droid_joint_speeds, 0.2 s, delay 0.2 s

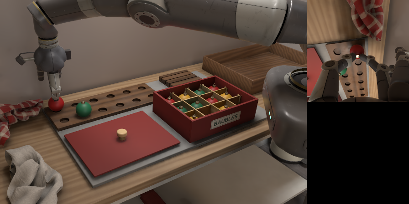R joints 0 79 -43 39 20 80 6, 812 -199 95, 5 -7 -100, 56 -82 8, 8, tips 0 -17 176, 30 110 168, 0 14 178, -30 111 168. Torso joints 816. Base. Camera 308 712 628, 15 -86 -49, -98 -19 3

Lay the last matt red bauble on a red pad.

[-0.26, -0.44, -0.13, 0.75, 0.09, -0.11, 0.15, 1.00, 0.000, 0.000, 0.000, 0.000, 0.000, 0.000, 0.000, 0.000, 0.000, 0.000, 0.000, 0.000, 0.001, 0.000, 0.000, 0.00]
